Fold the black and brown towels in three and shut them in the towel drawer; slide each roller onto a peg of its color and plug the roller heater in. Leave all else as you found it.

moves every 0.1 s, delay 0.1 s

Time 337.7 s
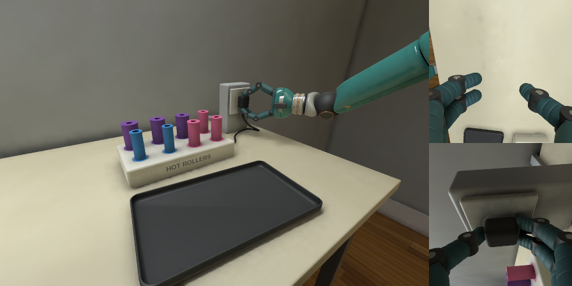C524 R526532408413504549503600497033t500476644i512526646m488526646e596488321 L395507267500600501445500584046t500532646i512469647m488469647e378471198 E467524

R493500511
hold
hold
R494500509
R495500508
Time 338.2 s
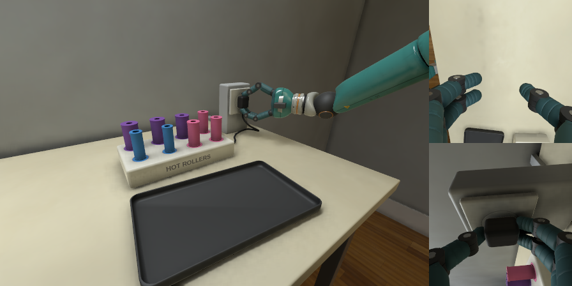C524 R526532408413505549503600496033t500476644i512526646m488526646e596488322 L395507267500600501445500584046t500532646i512469647m488469647e378471198 E467524

R495500507
R496500506
R497500505
R497500504
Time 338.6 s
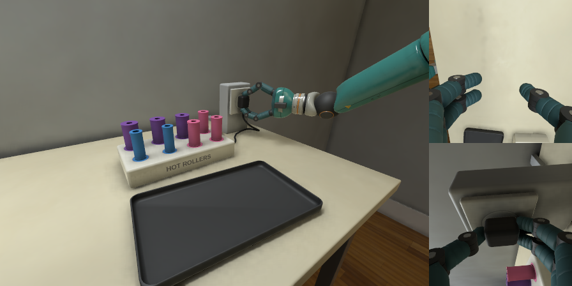C524 R526532408413504549503600496033t500476644i512526646m488526646e597487321 L395507267500600501445500584046t500532646i512469647m488469647e378471198 E467524

R498500503
R499500502
R500500501
R500500500
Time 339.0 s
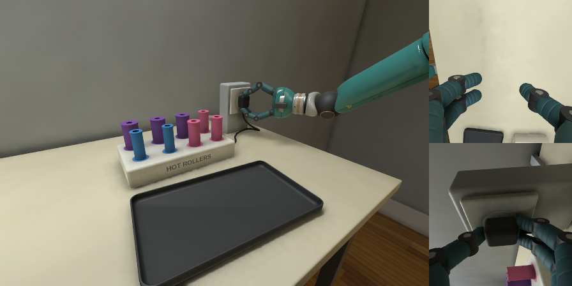C524 R526532407413504549503600496033t500476644i512526646m488526646e597487320 L395507267500600501445500584046t500532646i512469647m488469647e378471197 E467524

hold
R500500500
hold
hold
hold
R501500499
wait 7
R501500500500500500500t500540476i500465485m500465485
Rt500531485i500474491m500474491
Rt500509497i500492498m500492498
Rt500492501i500505500m500505500
Rt500489502i500507501m500507501
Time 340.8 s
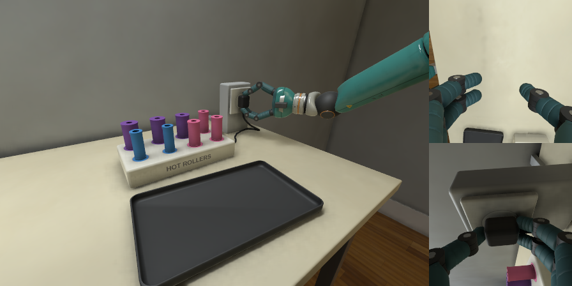C524 R526532407413504549503600496035t500475644i512527646m488527646e598487320 L395507267501600501445500584046t500532646i512469647m488469647e378471197 E467524

Rt500489502i500507501m500507501
R500500500t500494501m500507501
Rt500499500i500501500m500506500
R500501500
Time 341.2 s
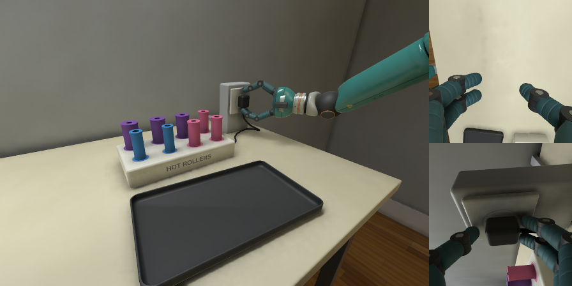C524 R526532407413504549503600497051t500465646i512534647m488532647e598487320 L395507267501600501445500584046t500532646i512469647m488469647e378471197 E467524

R505500497m500504500
R510500494m500504500
R516499491m500501500
R520498489t500499500i500501500m500499500
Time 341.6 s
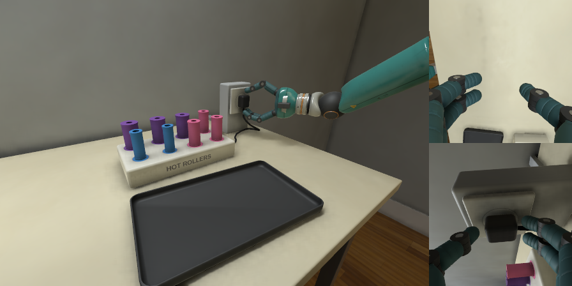C524 R529532405413504549503600496052t500465646i512533647m488536647e601485319 L395507267501600501445500584046t500532646i512469647m488469647e378471197 E467524

R522496487
R522493488t500496500i500505500m500502500
R520490489t500495500i500505500m500503500
R519487489t500496500
